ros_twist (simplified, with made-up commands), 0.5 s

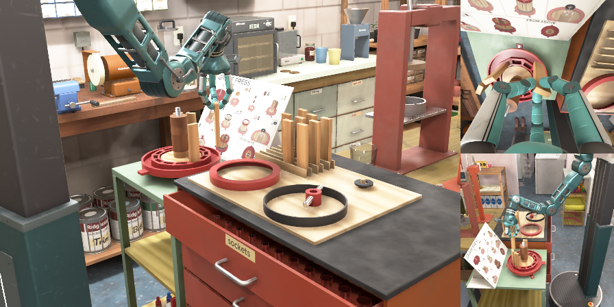R 582 120 137, 0 0 -100, -63 -77 1, 9, tips 0 -11 151, 11 7 152, -12 7 151. Base. Camera -541 -871 481, 73 61 -32, 63 -77 -4

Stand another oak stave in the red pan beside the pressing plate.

twist: {linear: {x: -0.015, y: 0.070, z: -0.038}, angular: {x: 0.01, y: -0.01, z: -0.13}}
gripper: {position: 0.000}
thumb: {thumb_x: 0.000, thumb_y: 0.000, thumb_z: 0.000}
index: {index_x: 0.000, index_y: 0.000, index_z: 0.002}
middle: {middle_x: 0.000, middle_y: 0.000, middle_z: 0.000}
cmd_vel: {linear: {x: 0.000, y: 0.000}, angular: {z: 0.000}}
